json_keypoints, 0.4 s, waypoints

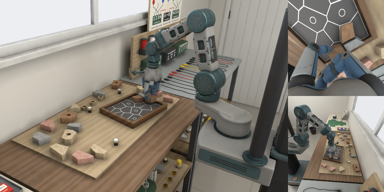R 523 -127 77, 1 0 -100, 0 -100 0, 37, tips 0 -27 158, -23 0 97, 0 29 158, 15 0 130. Base. Camera -81 1128 719, 41 -81 -42, -88 -48 6
{"arm": {"points": [522.5, -126.7, 197.2, 523.5, -98.4, 77.2, 523.3, -155.0, 77.2], "thumb": [0.0, -26.9, 158.0], "index": [-22.8, 0.0, 97.0], "middle": [0.0, 28.6, 158.1], "ring": [14.8, 0.0, 129.6]}, "base": [0.0, 0.0, 0.000]}

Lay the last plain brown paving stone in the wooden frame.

{"arm": {"points": [522.5, -126.8, 187.4, 523.5, -105.9, 67.4, 523.4, -147.6, 67.4], "thumb": [0.0, -16.4, 154.0], "index": [-23.4, 0.0, 99.0], "middle": [0.0, 11.1, 150.5], "ring": [17.2, 0.0, 127.0]}, "base": [0.0, 0.0, -0.001]}
